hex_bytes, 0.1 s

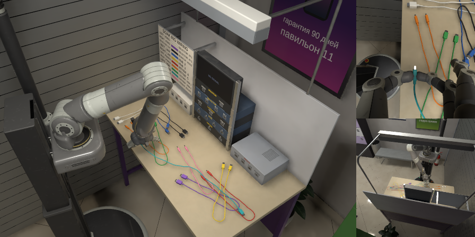R -210 1283 1172, -17 88 44, 86 -9 50, 3, tips 0 -16 157, 30 95 176, 0 10 160, -30 95 177. Camera 1338, 0 69 73, 100 0 0

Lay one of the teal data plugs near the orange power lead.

80A7E28B17F37B07DBFFF800800800800800800800800800800800800
